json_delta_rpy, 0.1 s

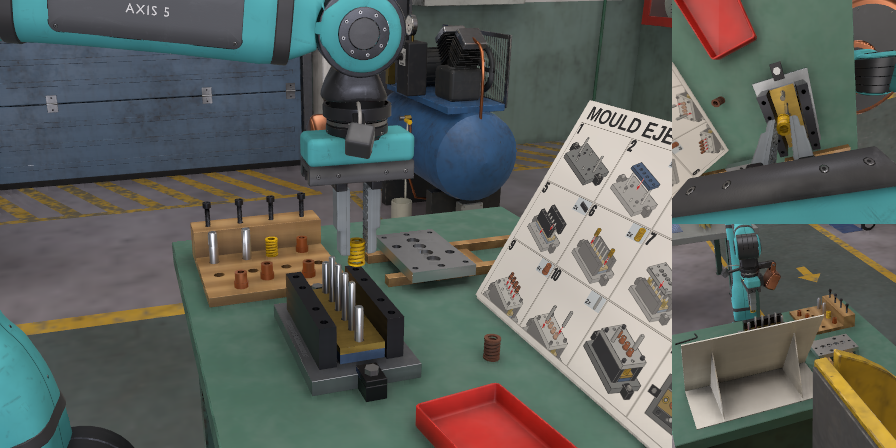R 389 -50 152, 0 1 -100, -100 4 0, 18. Camera 170 -744 431, 26 91 -34, 96 -27 -1

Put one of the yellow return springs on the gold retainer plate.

{"arm": {"position": {"x": -0.1, "y": -2.3, "z": -8.2}, "rotation": {"roll": 0.0, "pitch": -0.1, "yaw": 0.7}, "grip": 0.00}}
